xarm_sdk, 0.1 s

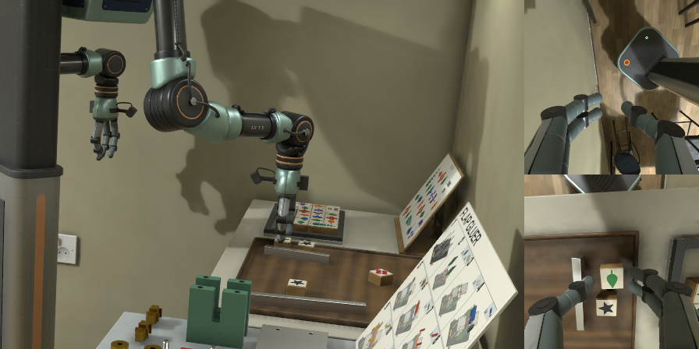R 357 -332 44, 0 0 -100, 73 68 0, 46, tips 0 -32 145, 12 31 146, -12 31 147. L 220 229 118, 0 0 -100, -82 -58 0, 25, tips 0 22 145, 12 -21 146, -12 -21 146. Base. Camera -864 -1630 560, 65 73 -21, 76 -64 9
right.set_servo_cartesian([357.2, -332.2, 44.0, -179.8, -0.1, 133.2])
right.set_gripper_position(312)
right.move_thumb(0.0, -32.2, 145.2)
right.move_index(11.5, 31.2, 146.5)
right.move_middle(-11.5, 31.2, 146.8)
left.set_servo_cartesian([220.1, 229.3, 118.5, 180.0, 0.3, -54.9])
left.set_gripper_position(172)
left.move_thumb(0.0, 22.0, 145.4)
left.move_index(11.5, -20.6, 146.3)
left.move_middle(-11.5, -20.6, 146.3)
base.move(0.0, 0.0, 0.0)

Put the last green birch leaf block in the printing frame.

right.set_servo_cartesian([357.7, -331.5, 32.1, -179.9, 0.1, 133.0])
right.set_gripper_position(254)
right.move_thumb(0.0, -28.2, 145.2)
right.move_index(11.5, 26.2, 146.4)
right.move_middle(-11.5, 26.2, 146.8)
left.set_servo_cartesian([220.3, 229.4, 118.4, 180.0, 0.3, -54.9])
left.set_gripper_position(175)
left.move_thumb(0.0, 22.8, 144.9)
left.move_index(11.5, -20.7, 146.2)
left.move_middle(-11.5, -20.7, 146.2)
base.move(0.1, 0.1, 0.0)
